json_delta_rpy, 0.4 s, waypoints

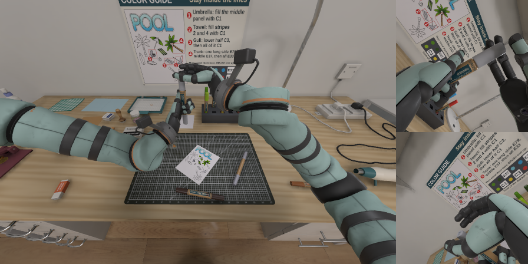R 598 41 315, 21 98 6, 98 -20 -9, 32, tips 13 17 104, 20 62 106, 6 61 105. L 599 -7 239, 23 -92 33, -97 -22 8, 0, tips 54 -81 66, 20 -39 47, 5 -38 45. Base. Head 0 23. Camera 276 0 431, 72 0 -69, 0 -100 0

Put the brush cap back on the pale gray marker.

{"right": {"position": {"x": 21.5, "y": 47.8, "z": 39.5}, "rotation": {"roll": -2.4, "pitch": -1.1, "yaw": -8.8}, "thumb": {"thumb_x": 0.2, "thumb_y": 0.1, "thumb_z": 0.0}, "index": {"index_x": 0.0, "index_y": -0.7, "index_z": -0.5}, "middle": {"middle_x": -0.1, "middle_y": -0.5, "middle_z": -0.2}}, "left": {"position": {"x": 0.0, "y": 0.6, "z": 0.0}, "rotation": {"roll": -0.1, "pitch": 0.0, "yaw": 0.0}, "thumb": {"thumb_x": -0.5, "thumb_y": 0.1, "thumb_z": 0.5}, "index": {"index_x": 0.4, "index_y": -3.8, "index_z": -1.8}, "middle": {"middle_x": 0.0, "middle_y": -4.8, "middle_z": -1.2}}, "base": {"forward": 0.0, "left": 0.1, "turn_left": 0.0}}
